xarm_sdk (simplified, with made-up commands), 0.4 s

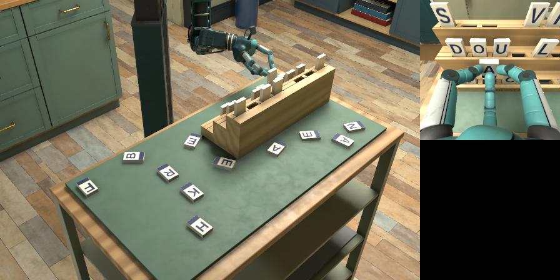R 307 -305 964, 63 -66 -40, -77 -45 -46, 17, tips 0 -24 153, 20 11 153, 4 -2 140. Base. Camera 135 -1668 1776, -1 78 -63, 100 1 0
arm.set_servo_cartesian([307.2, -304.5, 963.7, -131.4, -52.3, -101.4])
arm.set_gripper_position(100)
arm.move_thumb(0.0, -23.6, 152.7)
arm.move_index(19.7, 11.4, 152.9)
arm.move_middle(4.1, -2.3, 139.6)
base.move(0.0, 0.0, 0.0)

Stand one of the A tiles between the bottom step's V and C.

arm.set_servo_cartesian([306.1, -305.5, 946.4, -133.0, -51.8, -100.2])
arm.set_gripper_position(27)
arm.move_thumb(0.0, -11.6, 147.7)
arm.move_index(4.3, 2.4, 145.0)
arm.move_middle(-6.1, 3.6, 146.2)
